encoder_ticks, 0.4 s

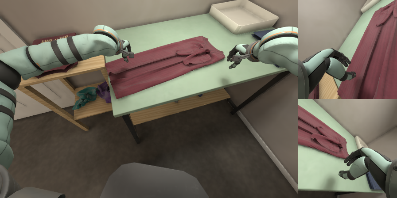R joints 69 69 -51 101 70 -75 75, 633 -263 112, 14 0 -99, 99 0 14, 27, tips 13 20 104, 18 59 105, 4 59 105. L joints 78 63 -63 103 65 -77 89, 633 198 102, 17 0 -98, -98 0 -17, 26, tips 13 -20 104, 18 -59 105, 4 -59 105. Torso joints 176. Base. Camera 181 14 477, 52 11 -85, 15 -99 -3
2838,2828,1462,3202,2845,1200,2903,27,13,20,104,18,59,105,4,59,105,2936,2760,1330,3222,2782,1173,3055,26,13,-20,104,18,-59,105,4,-59,105,176,0,0,2048

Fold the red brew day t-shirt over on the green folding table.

2837,2830,1463,3203,2846,1201,2902,26,12,19,105,17,59,105,4,59,105,2937,2759,1330,3223,2782,1170,3057,27,13,-19,104,17,-59,105,4,-58,105,176,6,89,1951
